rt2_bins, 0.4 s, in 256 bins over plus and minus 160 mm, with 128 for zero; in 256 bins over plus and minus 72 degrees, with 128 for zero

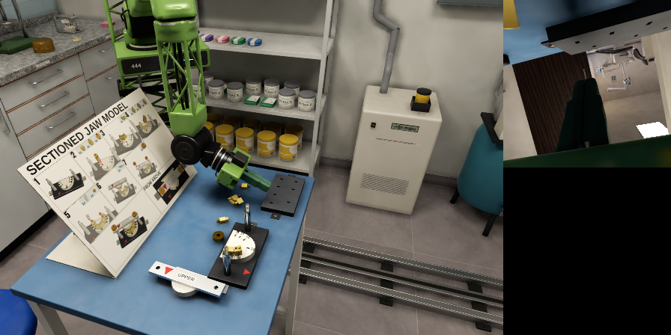R 913 195 922, 56 72 -42, -79 61 -1, 0. Base. Camera 1601 -105 1513, -77 28 -57, 34 94 -1

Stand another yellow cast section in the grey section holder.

0 127 127 144 123 107 143 218 128 128 128
